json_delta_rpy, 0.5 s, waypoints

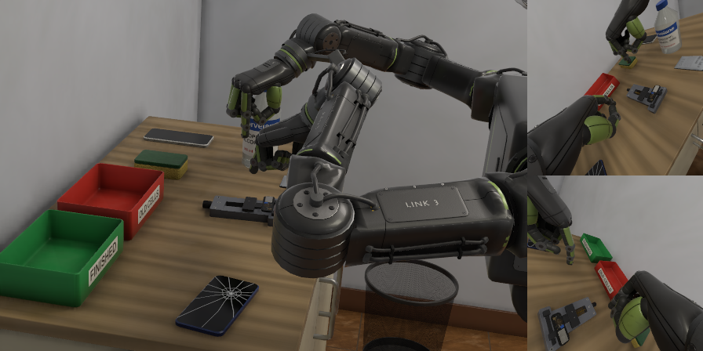R 514 -170 142, 18 17 -97, 74 62 25, 0, tips 21 44 80, 17 48 125, 6 43 74, -10 40 66, -22 39 59. L 421 0 120, 6 -3 -100, -91 40 -6, 0, tips 33 -78 95, 29 -110 121, 5 -41 64, -10 -37 58, -22 -37 54. Camera 260 1212 617, 14 -92 -37, -98 -18 7

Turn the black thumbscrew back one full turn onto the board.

{"done": true}
